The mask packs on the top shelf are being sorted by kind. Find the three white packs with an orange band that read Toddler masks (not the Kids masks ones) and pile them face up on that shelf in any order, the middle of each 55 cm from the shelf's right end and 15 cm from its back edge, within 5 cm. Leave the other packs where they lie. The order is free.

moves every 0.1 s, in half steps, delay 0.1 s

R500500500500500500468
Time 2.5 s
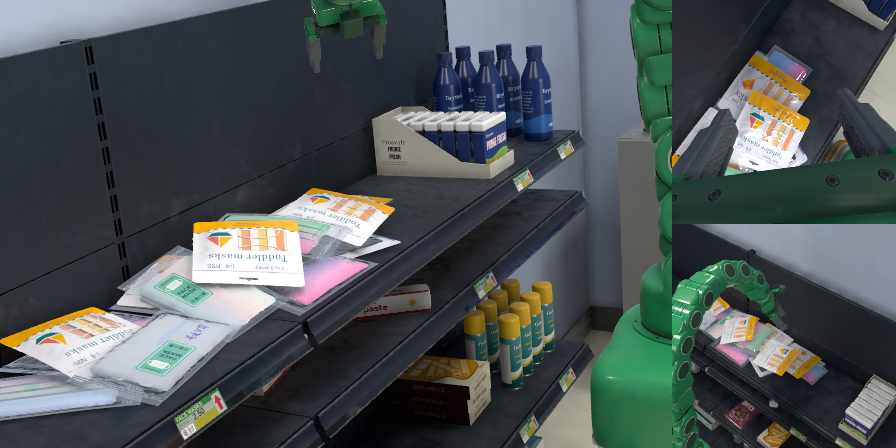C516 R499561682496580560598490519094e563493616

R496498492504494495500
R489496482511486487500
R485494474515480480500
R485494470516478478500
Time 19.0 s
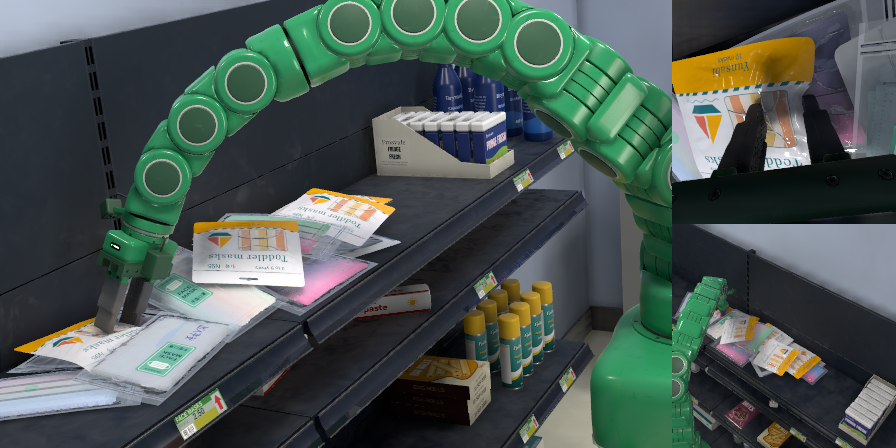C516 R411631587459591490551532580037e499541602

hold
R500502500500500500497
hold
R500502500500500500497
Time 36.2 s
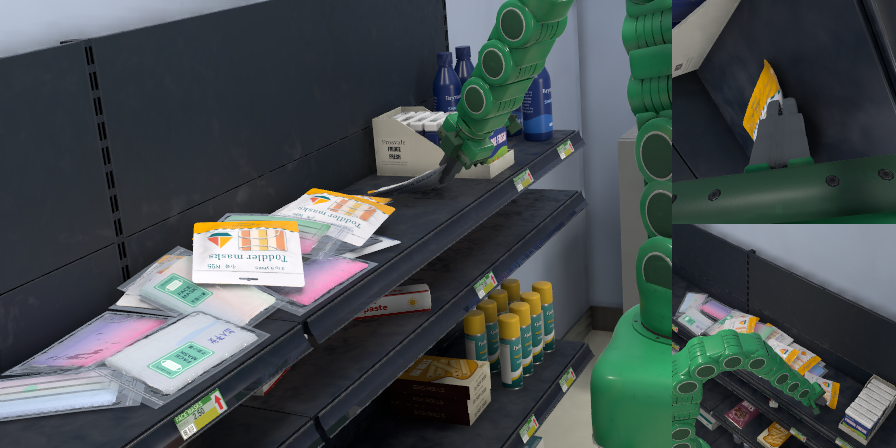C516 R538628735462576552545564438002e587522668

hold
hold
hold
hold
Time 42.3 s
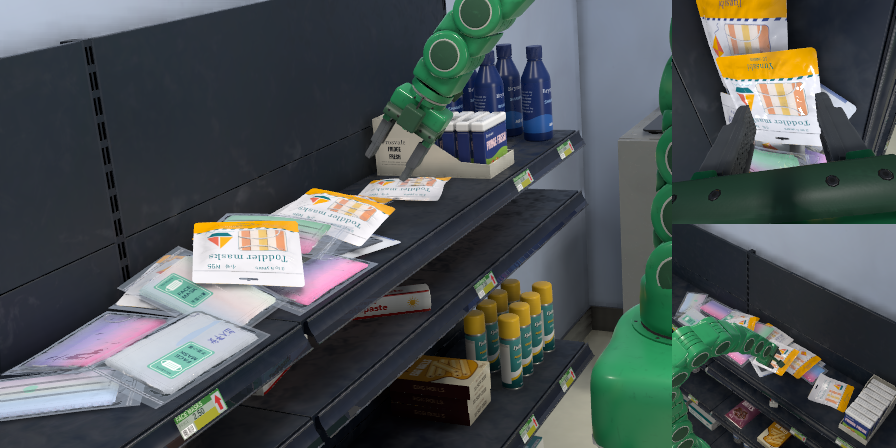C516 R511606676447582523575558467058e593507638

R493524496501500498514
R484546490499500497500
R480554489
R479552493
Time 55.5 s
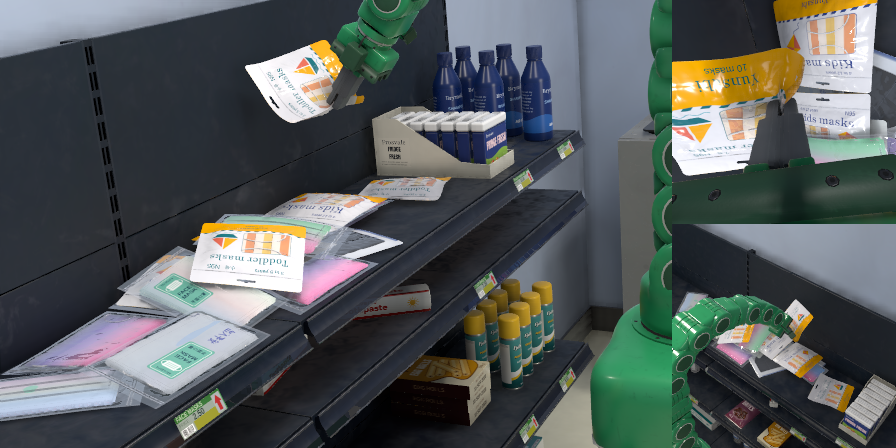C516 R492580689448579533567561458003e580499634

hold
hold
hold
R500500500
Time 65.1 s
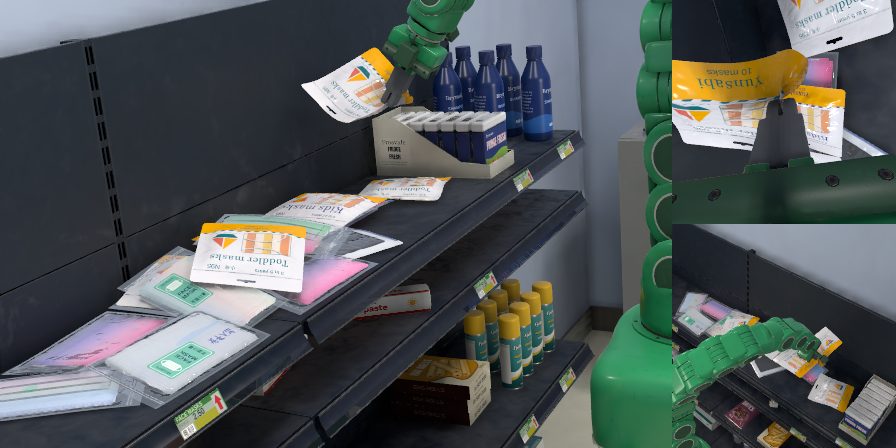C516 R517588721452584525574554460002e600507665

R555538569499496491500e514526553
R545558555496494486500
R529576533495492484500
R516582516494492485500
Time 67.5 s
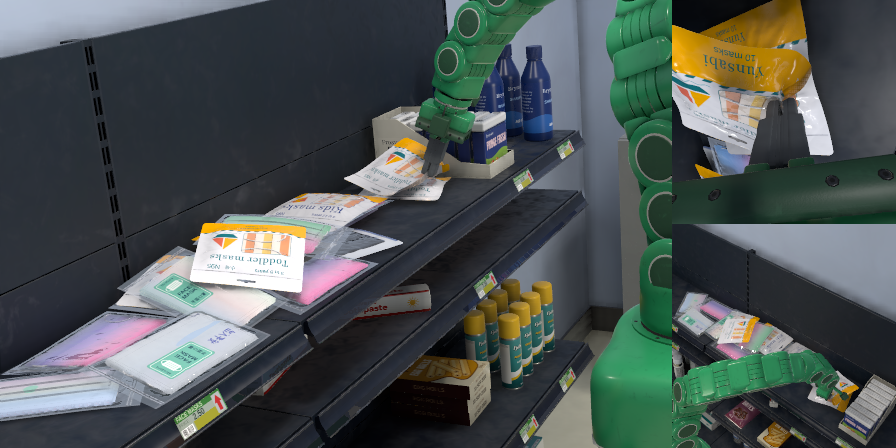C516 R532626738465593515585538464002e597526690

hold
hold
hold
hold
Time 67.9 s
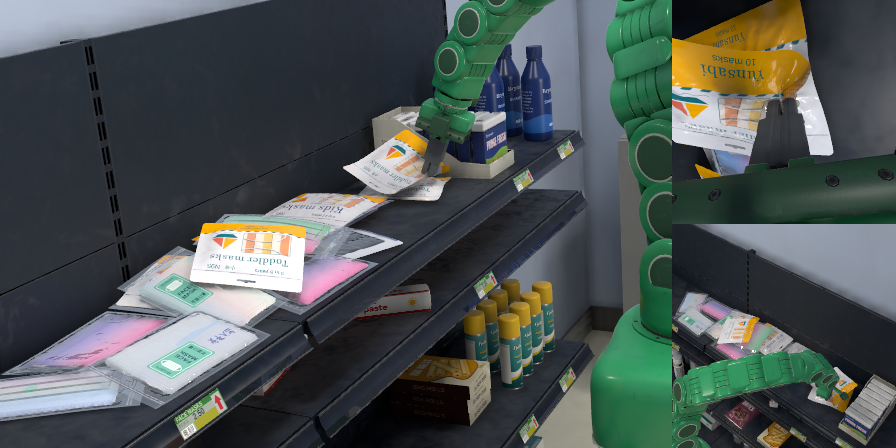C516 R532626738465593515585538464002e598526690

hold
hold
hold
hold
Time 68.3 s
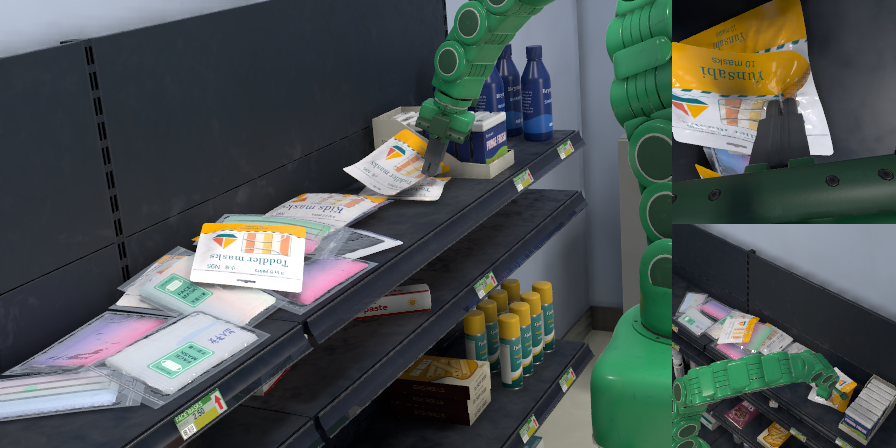C516 R532626738465593515585538464003e598526690

hold
R500500500500500500540
R500498500
hold
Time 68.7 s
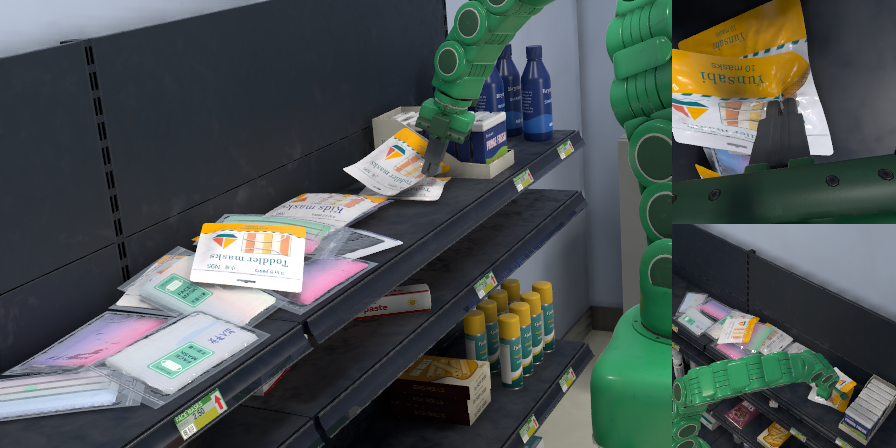C516 R532626738466593515585537464007e597526690

hold
hold
hold
hold
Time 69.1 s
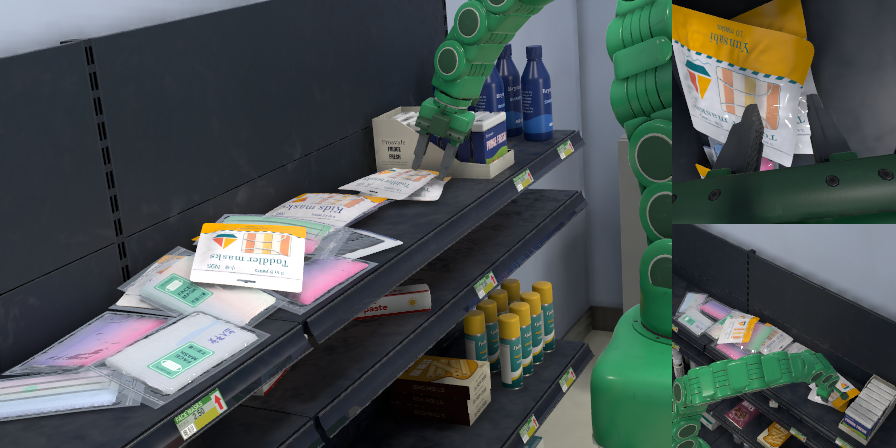C516 R532626738465593515585537464043e597526689

R505498497
R509494497
R515482494
R520466490500500500520
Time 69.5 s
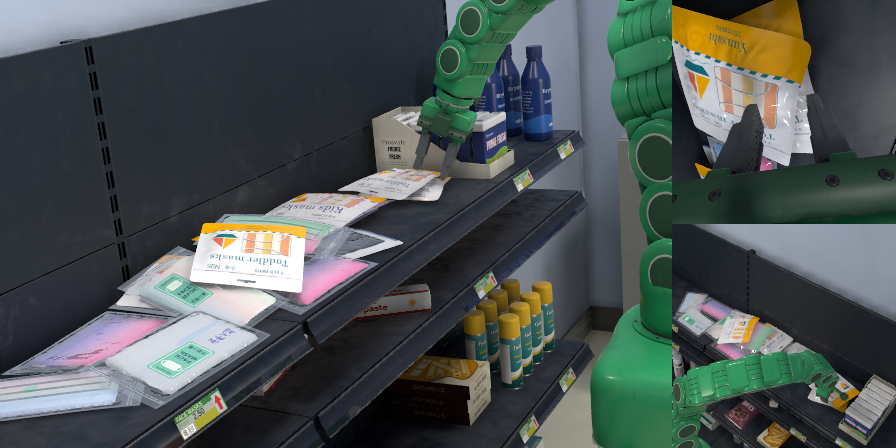C516 R533625738465593515585538464043e599526689

R518450489504504508500
R516440491508510515500
R515434488510514520500
R511436487509514522500
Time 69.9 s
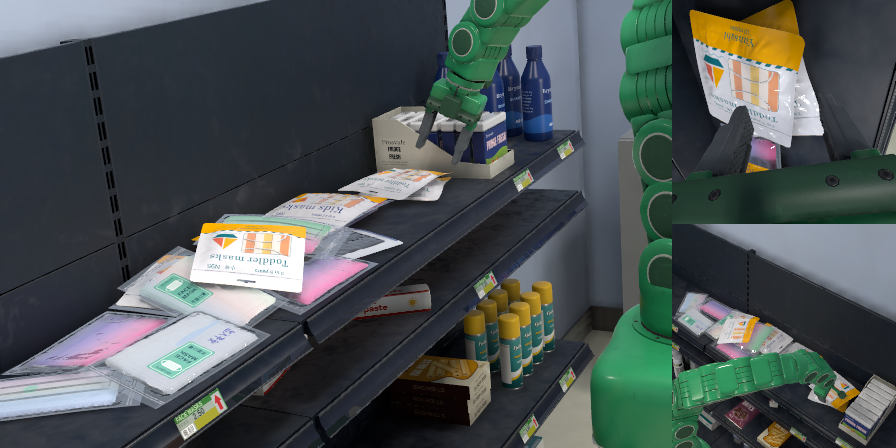C516 R537615736461590519581544462063e607521682

R509442492509510518500
R508460494506508513500
R504482495
hold
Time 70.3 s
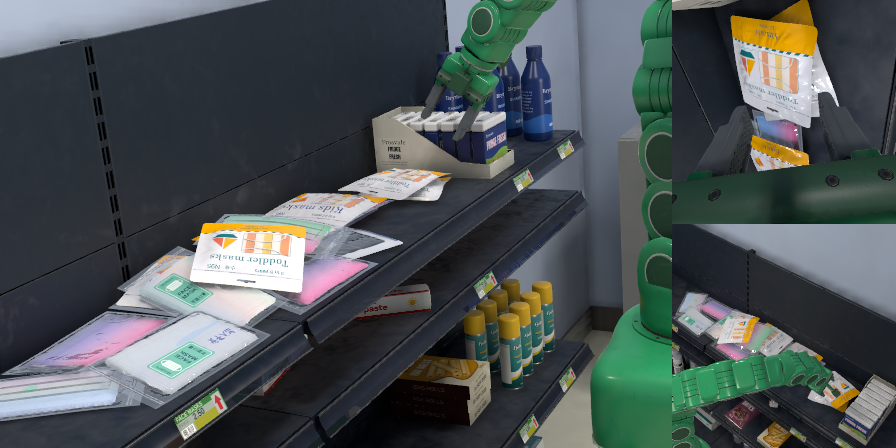C516 R539603734452583529571556459063e616516673

R500498500499500502500
R500498500
hold
hold
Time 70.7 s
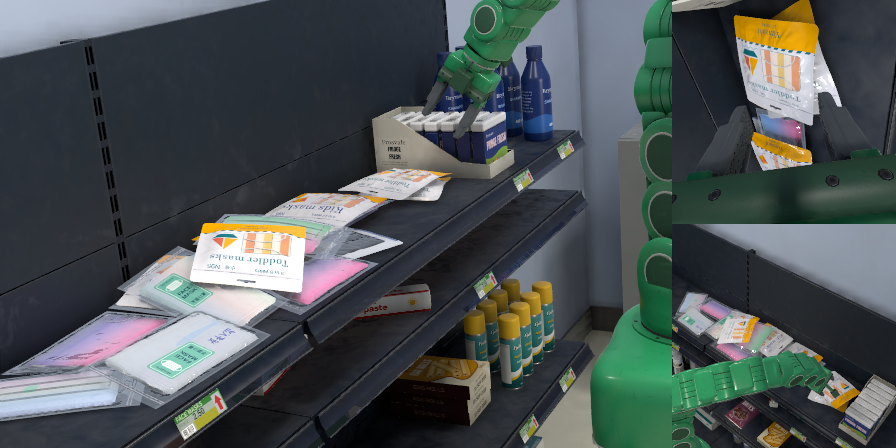C516 R539602734451582529570557458063e617516673

R480516510500502500497
R459532522501504498500
R448542529499506497497
R444548530499508497500
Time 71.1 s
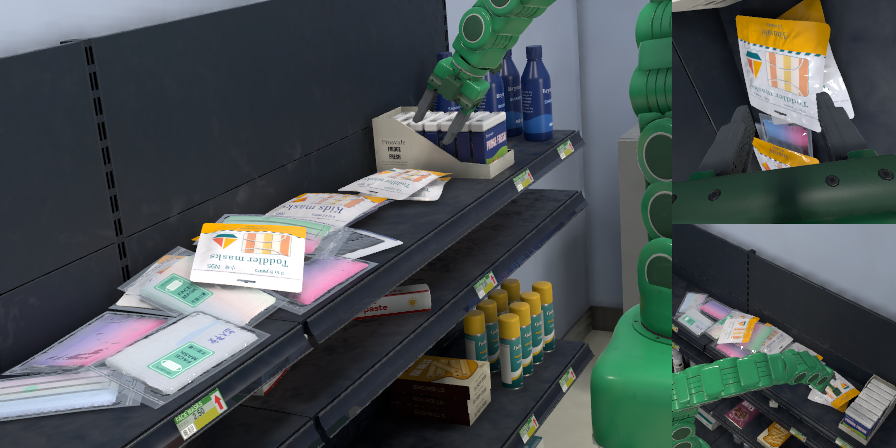C516 R533606737452582530570557457057e612517676

R441550531499510497497
R444548530499508497500
R453544526500506500497
R466538520502506501500
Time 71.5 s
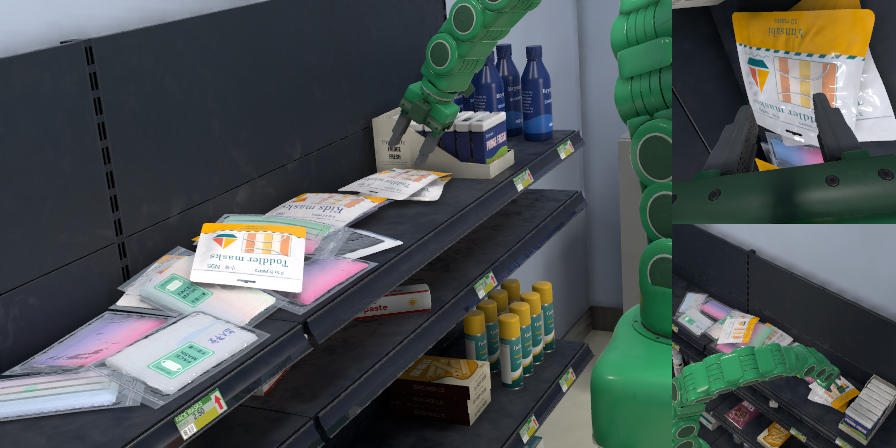C516 R521617743456584531569554451051e595522684

R477538513502504501497
R485536508500502500500
R490532505500500500497
R492528506
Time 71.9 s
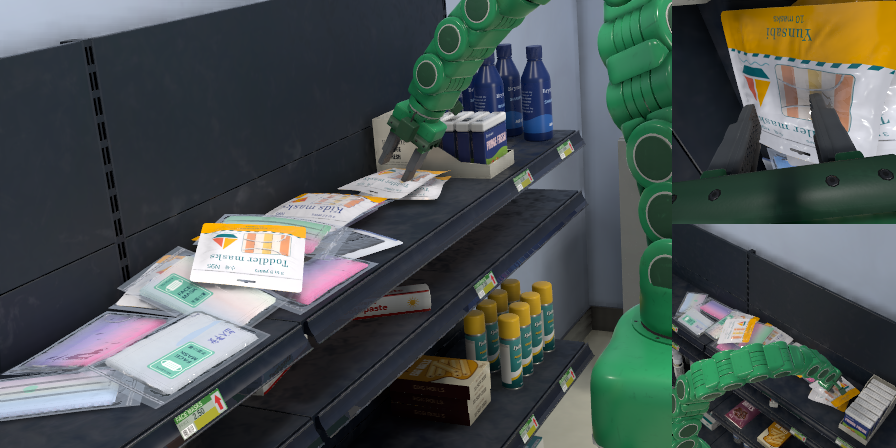C516 R516625746456584532567554450045e587527688

R495520503502500501497
R497510501
R497506501500500500497
hold
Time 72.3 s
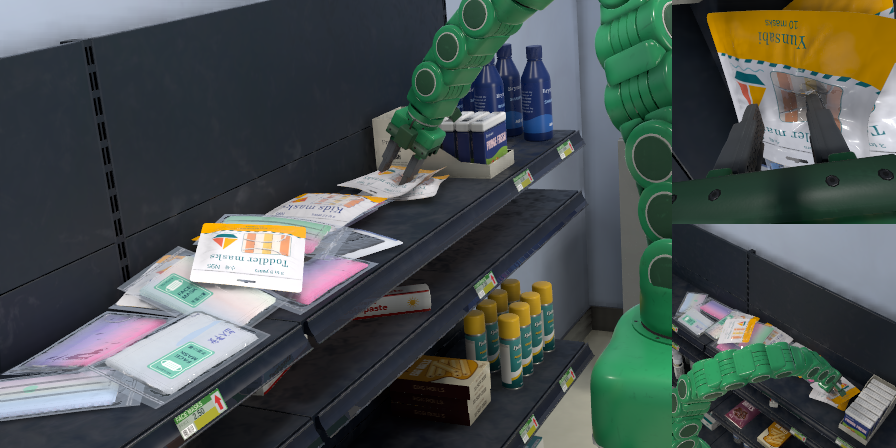C516 R516628747456584532567555450038e585529689

R497506501500500500497
hold
R500504500500500500497
hold
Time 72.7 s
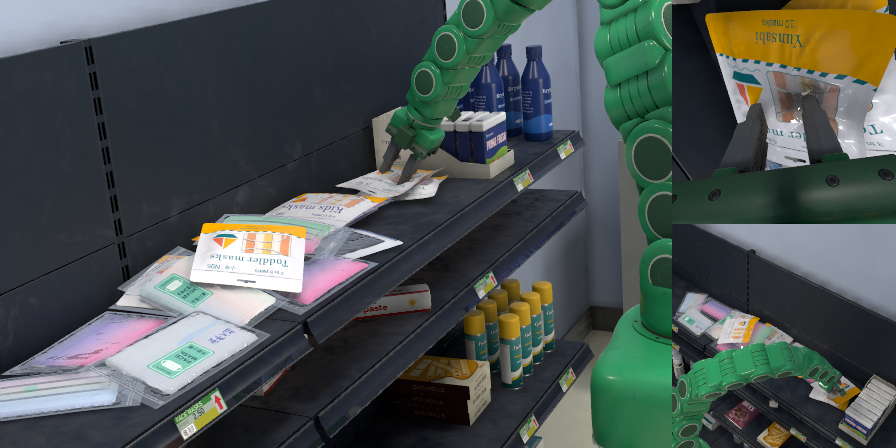C516 R516628747457584532568554450032e584529689

R503504497502500501497
R511506491
R518504485500500500497
R520502484
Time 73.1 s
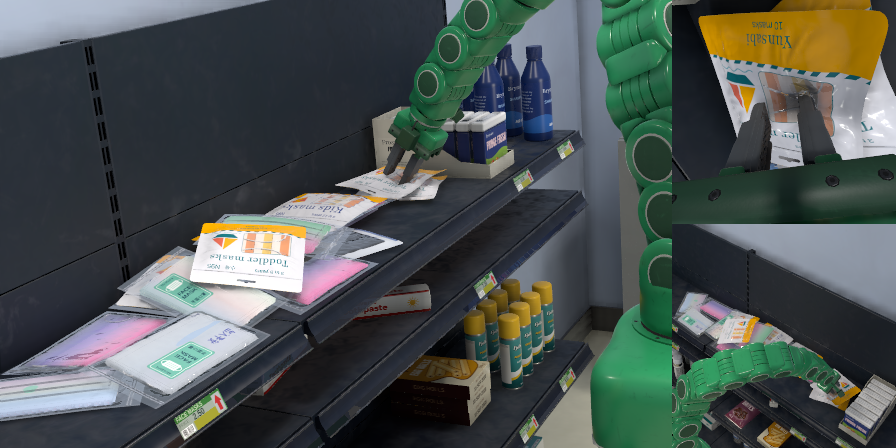C516 R517628745457584533567555450025e585528688

R521504482498500499497
R522504480
R518504485498500499497
hold
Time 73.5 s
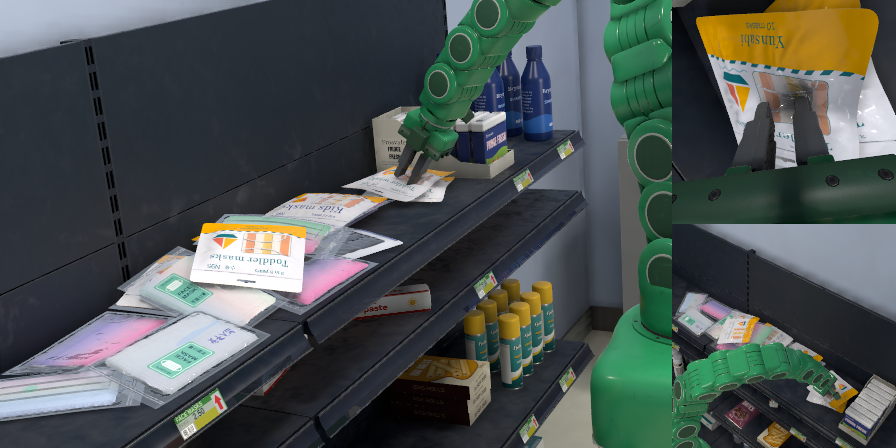C516 R522628741457584533567555450018e589527686

R503502499500500500497
hold
R500502500498500499497
hold
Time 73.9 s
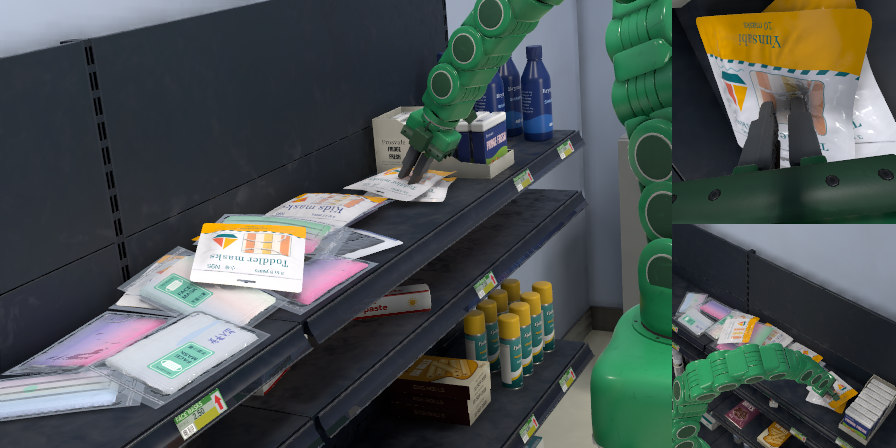C516 R522628741456584533567555450011e590527685

R500502500500500500497
hold
R499500502500500500497
R499500502
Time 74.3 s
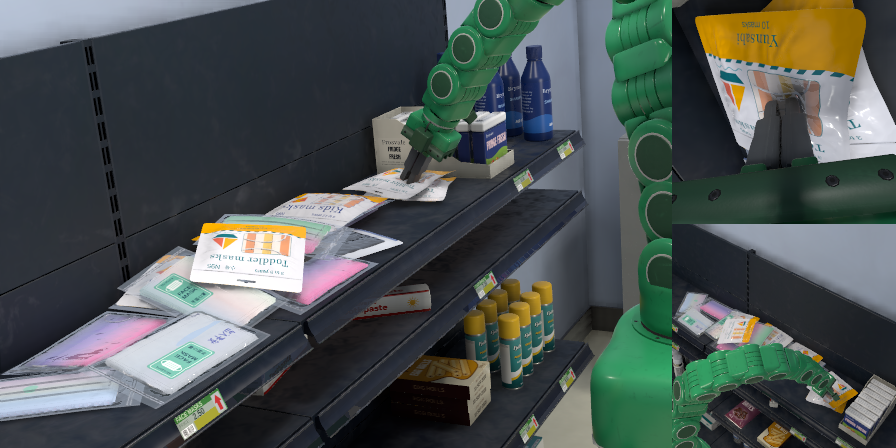C516 R522629741457584533567554450000e590527685

hold
hold
hold
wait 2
R506502496500500500513
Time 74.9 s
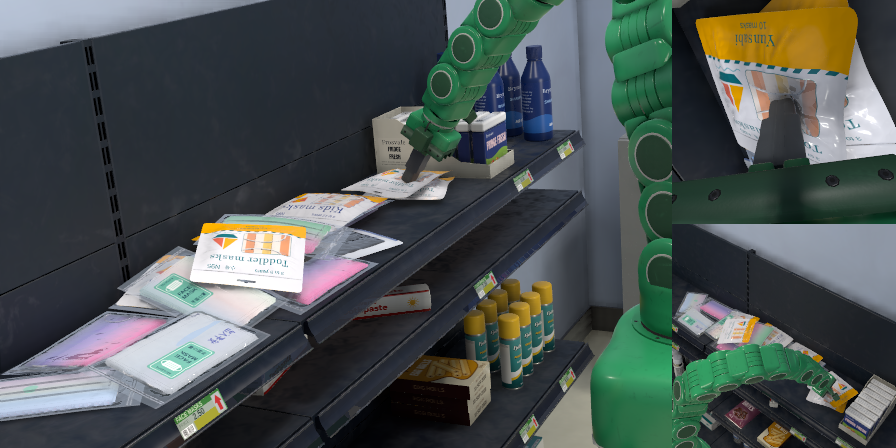C516 R522629741457584533567554450000e590527685

R514502490
R517502487
R517500487500500500540
R515482488498500499540
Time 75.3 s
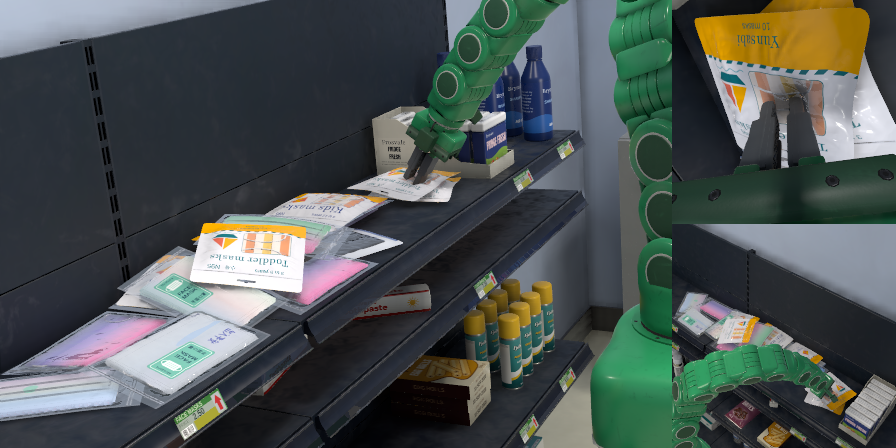C516 R525628739456584533567555450020e592526684

R515460488498498499536e522476480
R521438482499492502500e544470470
R530426474501488503500e568468468
R531426470501486503500
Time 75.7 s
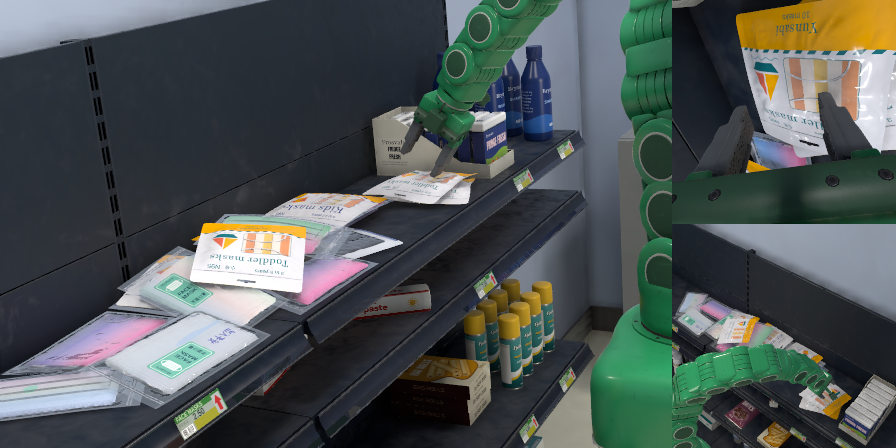C516 R529618736454583532568556453063e598521679

R530430474501486503500
R524444479500488500500
R517462487500492500500
R509480492
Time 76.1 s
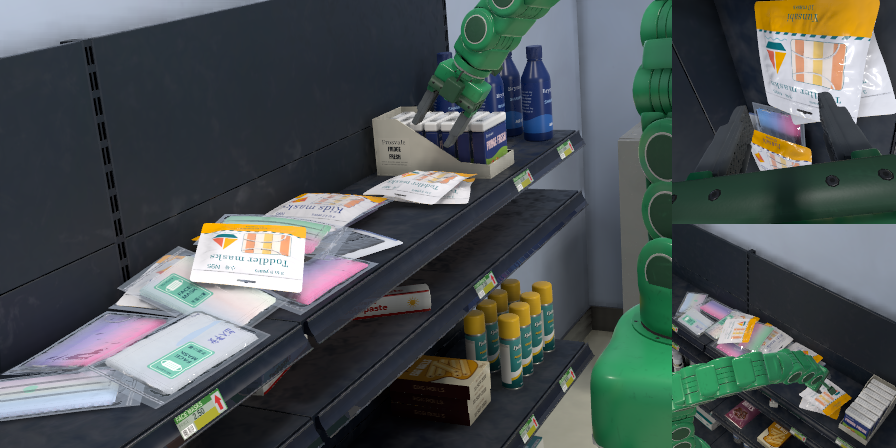C516 R535604731450582529571557460063e613516673

R503492497
hold
R500498500500498500500
hold
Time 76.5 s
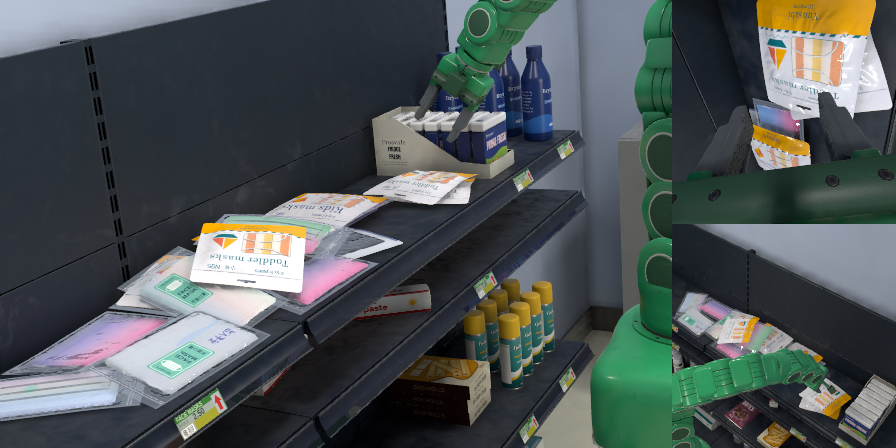C516 R536603730450582528572557461063e615516671

hold
hold
R489524515498502499500
R476548528498504499500
R470560532
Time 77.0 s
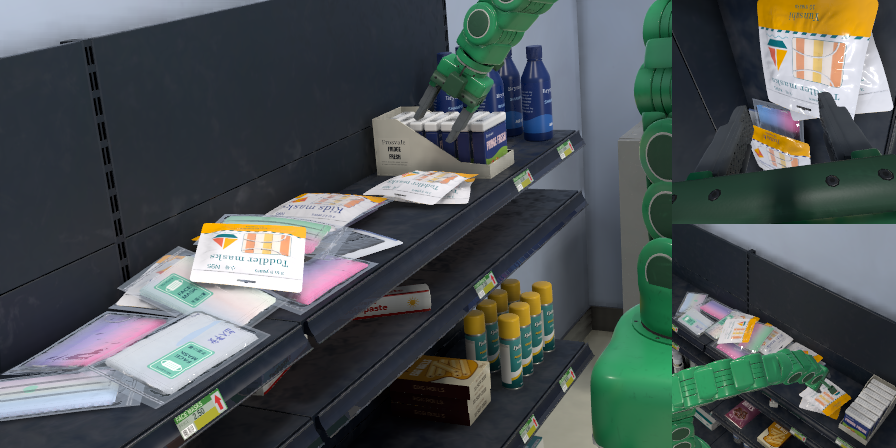C516 R535605731450582527572557460063e614517674

R471566530499504497500
R478558522
R485550514
R491546508
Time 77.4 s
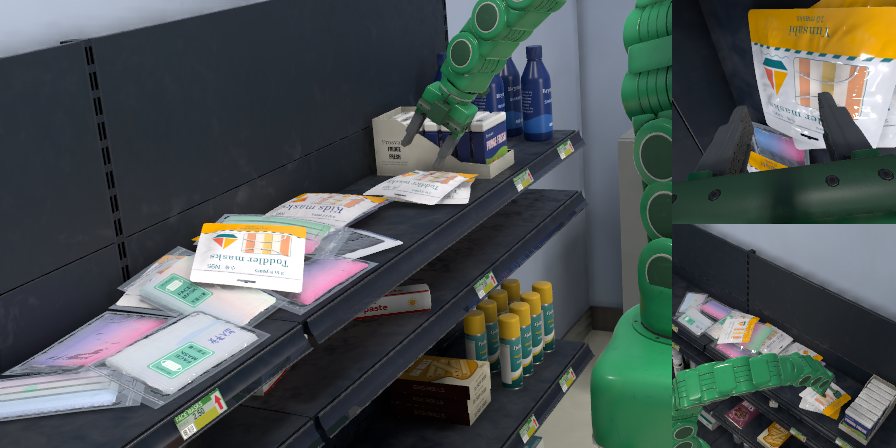C516 R529618738452583528572556458063e604524683

R494538504
R488520511
R478506516
R471502518
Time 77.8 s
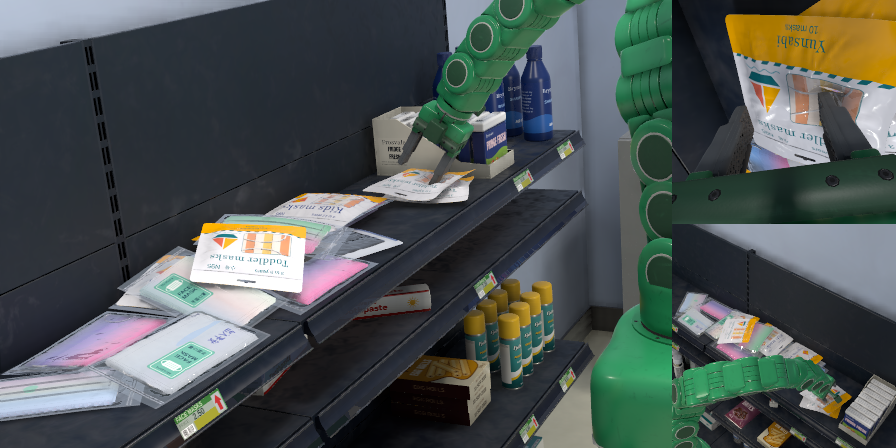C516 R526625739452583528572556458062e601528687

R469502517
R472504516
R473504516
R484502511
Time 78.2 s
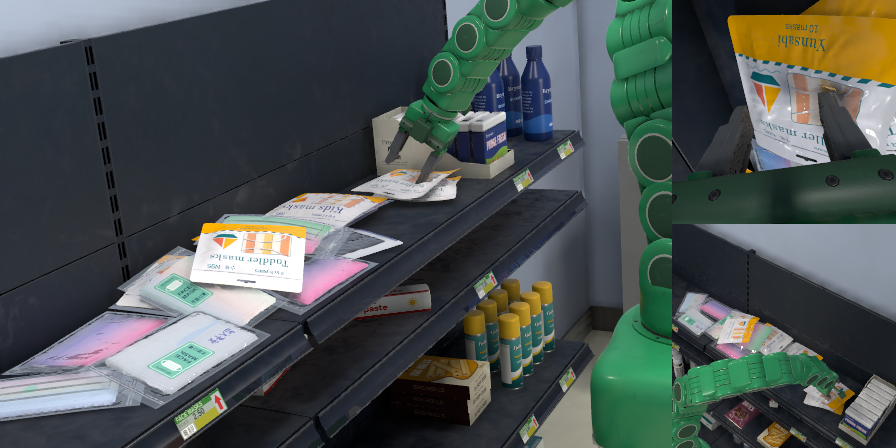C516 R520625743452583528572555458063e595529689

R492502504
hold
hold
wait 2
R501478498
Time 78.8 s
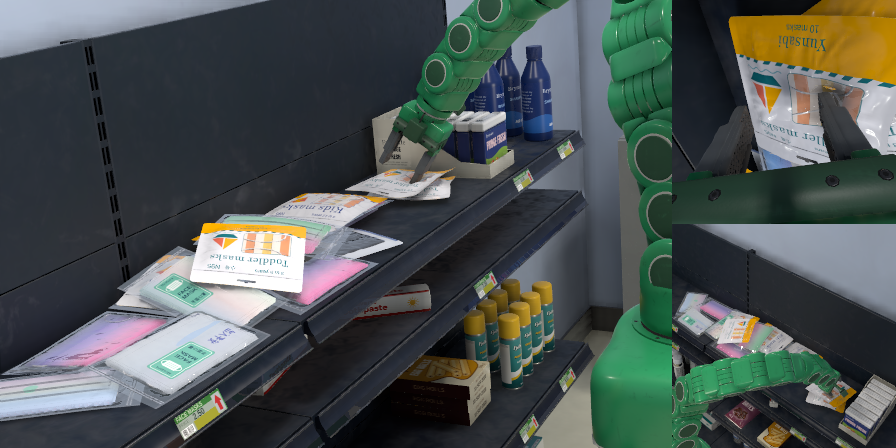C516 R518625745452583528572556458063e593530690

R501450492
R495442477500498500500
R486444460500494500500
R473450436500490500500
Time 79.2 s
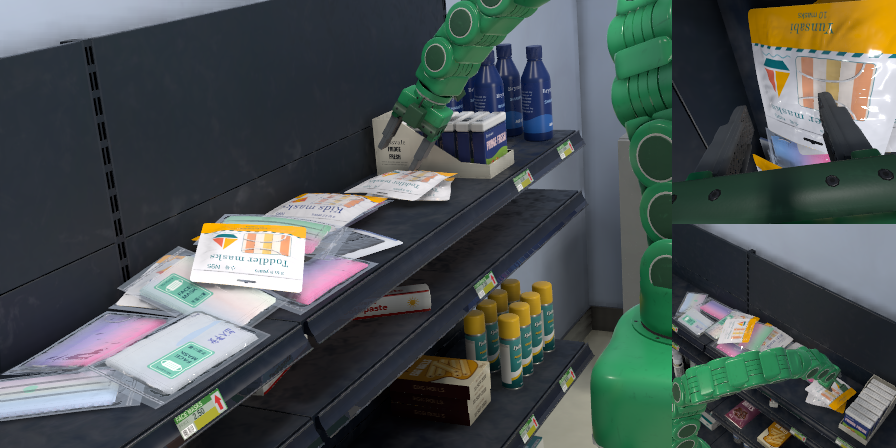C516 R518616742452583528572556458063e595525686

R463456414500486500500e490464448
R458466404498484499500e486468447
R457470403498484499500
R456474399497484501500
